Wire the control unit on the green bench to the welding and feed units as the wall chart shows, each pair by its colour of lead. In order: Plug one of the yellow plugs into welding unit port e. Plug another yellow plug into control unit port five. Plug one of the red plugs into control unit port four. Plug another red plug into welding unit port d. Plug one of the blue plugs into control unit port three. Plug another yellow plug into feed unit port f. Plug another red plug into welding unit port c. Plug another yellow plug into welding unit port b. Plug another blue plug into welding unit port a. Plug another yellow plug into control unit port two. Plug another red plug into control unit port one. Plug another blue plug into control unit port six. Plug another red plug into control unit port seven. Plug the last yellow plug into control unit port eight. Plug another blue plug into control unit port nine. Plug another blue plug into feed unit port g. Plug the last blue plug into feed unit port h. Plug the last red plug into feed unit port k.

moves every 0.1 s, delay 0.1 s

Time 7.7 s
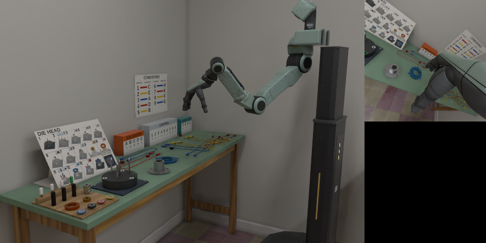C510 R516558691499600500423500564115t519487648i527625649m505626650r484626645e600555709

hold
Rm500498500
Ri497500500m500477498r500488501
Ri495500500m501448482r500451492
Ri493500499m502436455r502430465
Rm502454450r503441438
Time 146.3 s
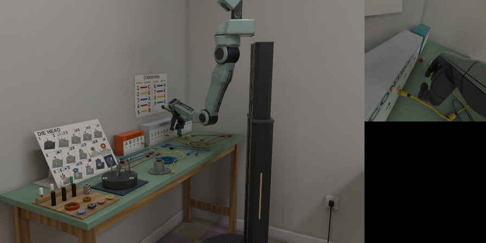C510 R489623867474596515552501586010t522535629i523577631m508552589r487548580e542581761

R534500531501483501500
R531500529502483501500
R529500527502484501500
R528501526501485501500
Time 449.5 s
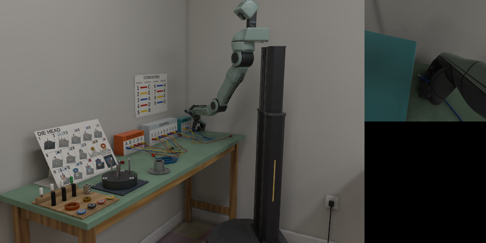C510 R530644951477594525575500566004t522539628i524572631m508552590r487549580e564572841

Rt500503498r500500496
Rt500501499i500499499m500500496
Rt500503500i500498500m500500496r500500497
Rm500500496r500500497
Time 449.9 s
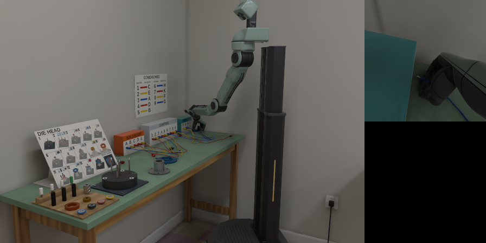C510 R530644951477594525575500566002t522540627i525569629m508552584r487549575e564572841

Rm500500496r500500497
Rt501504499i501496499m500500496r500501497
R501499499m500500496r500501497
R510492494t501505499m500500497r500501497
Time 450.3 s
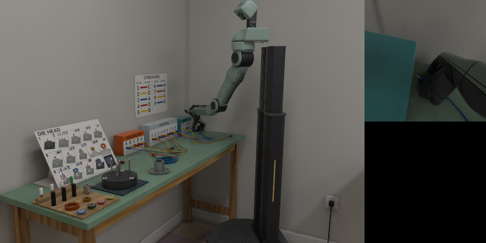C510 R530643951477594525575500566000t522541628i525568630m508553579r487550571e565572840

R519484488500499500500i500495498m500501497r500501497
R518477485497495503500t501505498
R512475484493491506500t501506497i501494497r500501498
R505478484490488507500t501507497i501493497m500501499r500501499
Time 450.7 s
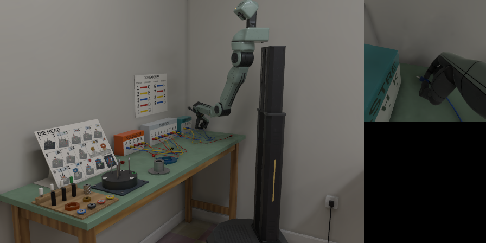C510 R537634945472594519570507571000t522541628i525568630m508553576r487551568e573579832

R499484482489486508500t501508497
R495487481488486508500i501492496
R493488480488486507500t502509497i502491496
R488493479490488505500t502509496
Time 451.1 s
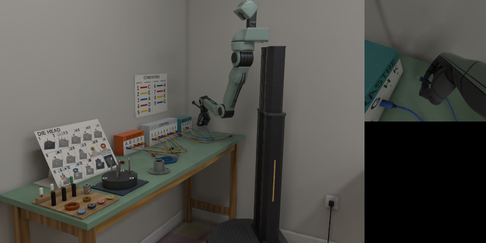C510 R535628935460592497553526581000t522542628i524568631m508554575r487551568e577581831

R483500481492491504500
R482508491495495502500
R486513501
R493509503
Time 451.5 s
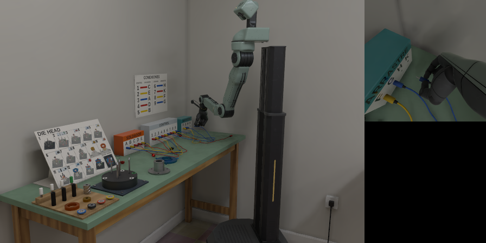C510 R528631930458590486545534583000t522542628i525567631m508554575r487551568e576580832

hold
hold
hold
hold
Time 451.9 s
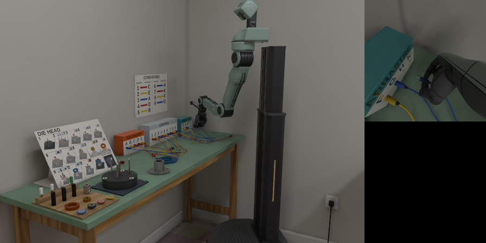C510 R528631931458590486545534583000t522542628i525567631m508554575r487551568e576580833

hold
R492503505
R485504510500501501500
R483503510
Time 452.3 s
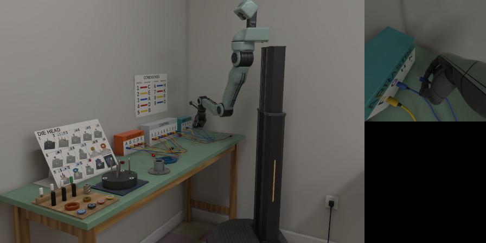C510 R524632933457589486545534582000t522542628i525567631m508554575r487551568e574578835

R485501508
R489500507
R491499505
R494499503
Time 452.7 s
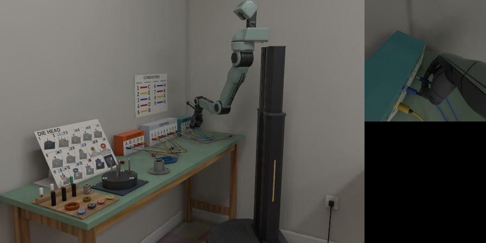C510 R519633936457589486546535582000t522542628i525567631m508554575r487551568e570575839

R495499503
hold
hold
hold
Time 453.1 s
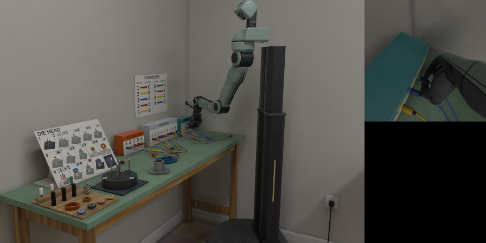C510 R518633937457589487546534582000t522542628i525567631m508554575r487551568e570574840

Rt503515492i502485491m500499502r500500501
Rt504523487i504478485
R498500501t505525485i504476483m500500501
R496499502t504526484i503474481r500500499
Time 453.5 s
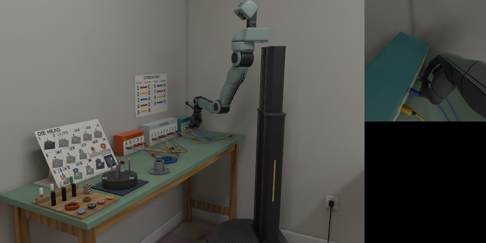C510 R517633937457589487546535582000t522543628i525567631m508553577r487551568e569574840

R497499501t505525486i504476484m500501499
hold
Rt506526484i506475482m500500499
hold
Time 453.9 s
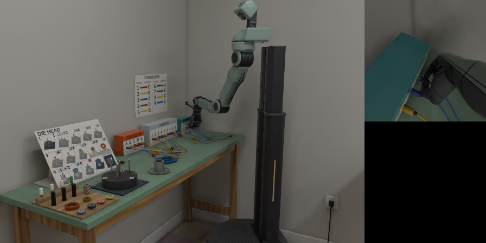C510 R517633937457589487546534582000t522543629i525567632m508554576r487551567e569574840

R498499501
R496499502
R493498504
R490498505
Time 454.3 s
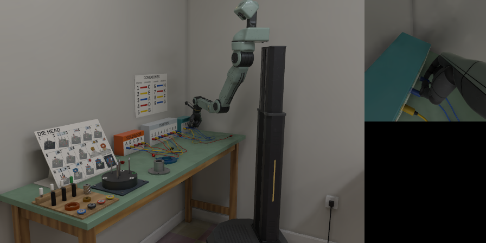C510 R516633938457589487546534582000t522543629i524567631m508554576r487551567e568573841

R489497504
R487497505
R486498506
R489498505t505525484
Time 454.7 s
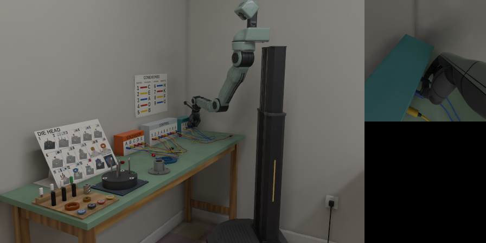C510 R514633938457589486546535582000t521543628i524567632m508554576r487551567e567572843

R489498505
hold
hold
R494499503
R499500502
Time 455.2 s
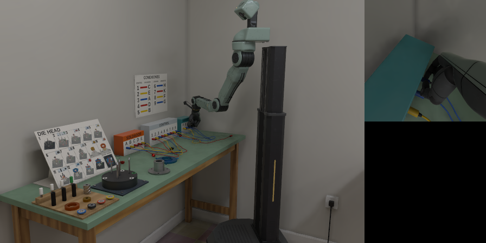C510 R514632938457589487547535581000t520543628i524568632m508554576r487551567e567572842

R501500500
R502500499
hold
R501500499
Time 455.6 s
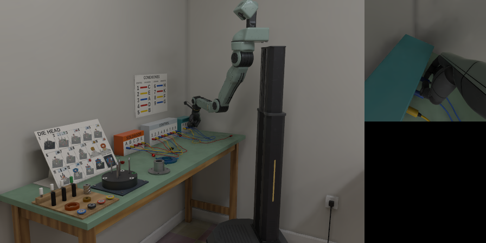C510 R515633938457589487546534582000t521543629i524567632m508554576r487551567e568573842

R502500499
hold
R501500500
R500500500
R499500501t503520489i504480487
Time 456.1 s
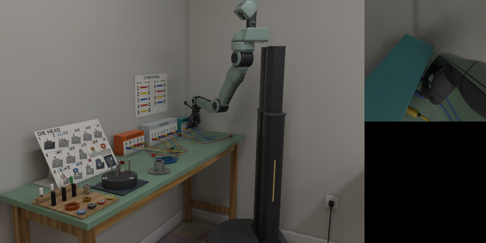C510 R515633938457589487546534582000t522543629i524567632m508554576r487551567e568572842

R499500501t501507497i502493497
Rt500499500i499500500
Ri499501500
Rt500499500
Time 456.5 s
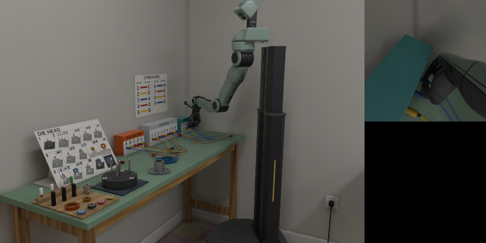C510 R515632939457589487546534582001t521541629i524568632m508554576r487551567e568572842

R499501500i500501500
Rt501498500i500503500
Rt501494500i499509499m500499504r500499503
Rt501492501i499509499m500499507r500497507
Rt500495500i499505499m500500507r500498509
